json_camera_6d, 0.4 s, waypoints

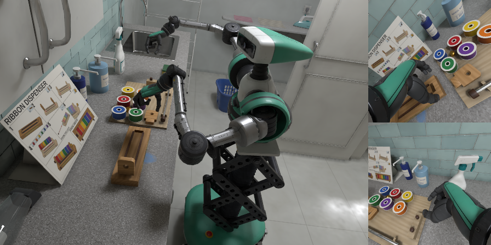R -181 -400 1540, -13 99 -6, -99 -13 -3, 16, tips 15 25 124, 15 68 125, 6 44 74, -10 40 66, -22 39 60. L -160 -68 1210, -14 81 57, 98 20 -4, 68, tips 15 -5 125, 24 -88 125, 6 -88 125, -10 -41 66, -21 -39 59. Base. Camera 1725, 13 -80 -59
{"right": {"position": [-0.181, -0.400, 1.540], "rotation": [0.041, -0.057, -0.998, -0.990, -0.134, -0.033], "gripper": 0.016, "thumb": [0.015, 0.025, 0.124], "index": [0.015, 0.068, 0.125], "middle": [0.006, 0.044, 0.074], "ring": [-0.010, 0.040, 0.066], "little": [-0.022, 0.039, 0.060]}, "left": {"position": [-0.160, -0.068, 1.210], "rotation": [0.146, -0.555, 0.819, 0.979, 0.201, -0.039], "gripper": 0.068, "thumb": [0.015, -0.005, 0.125], "index": [0.024, -0.088, 0.125], "middle": [0.006, -0.088, 0.125], "ring": [-0.010, -0.041, 0.066], "little": [-0.021, -0.039, 0.059]}, "base": [0.000, 0.000, 0.000]}

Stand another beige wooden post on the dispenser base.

{"right": {"position": [-0.181, -0.400, 1.540], "rotation": [0.041, -0.058, -0.997, -0.990, -0.134, -0.033], "gripper": 0.016, "thumb": [0.015, 0.025, 0.124], "index": [0.015, 0.069, 0.125], "middle": [0.006, 0.044, 0.074], "ring": [-0.010, 0.040, 0.066], "little": [-0.021, 0.038, 0.060]}, "left": {"position": [-0.153, -0.075, 1.337], "rotation": [0.127, -0.229, 0.965, 0.973, 0.220, -0.076], "gripper": 0.068, "thumb": [0.015, -0.005, 0.125], "index": [0.024, -0.089, 0.125], "middle": [0.006, -0.089, 0.125], "ring": [-0.010, -0.040, 0.066], "little": [-0.021, -0.039, 0.059]}, "base": [0.000, 0.000, 0.000]}
